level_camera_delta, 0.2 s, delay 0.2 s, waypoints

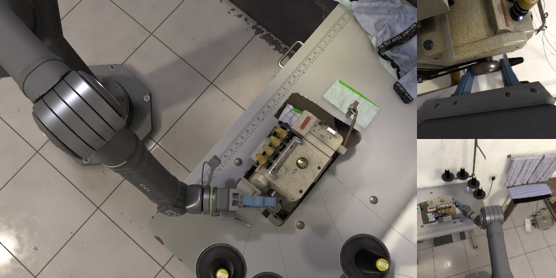R 141 887 32, 100 -4 -5, -4 -100 3, 58. Camera 1645, 0 98 20, 100 0 0

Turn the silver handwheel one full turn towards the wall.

R501499501552500565491
